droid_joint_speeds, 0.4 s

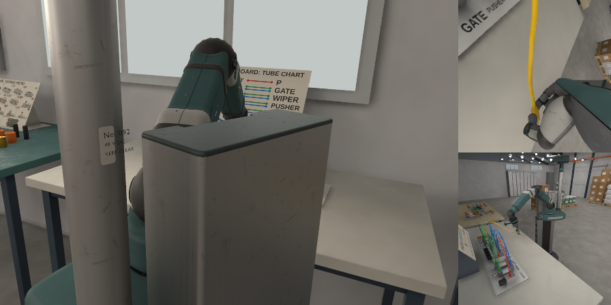R joints 58 49 75 76 114, 364 -444 74, 44 34 -83, -89 6 -45, 2, tips 18 35 106, 18 58 108, 7 45 63. Torso joints 648. Base. Camera -343 308 502, 64 -71 -29, -73 -68 4

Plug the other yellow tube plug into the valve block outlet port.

[0.07, -0.42, 0.54, -1.02, -0.56, 1.00, 0.000, 0.010, -0.007, 0.002, -0.005, -0.008, 0.000, 0.000, 0.000, 0.000, 0.000, 0.000, 0.000]
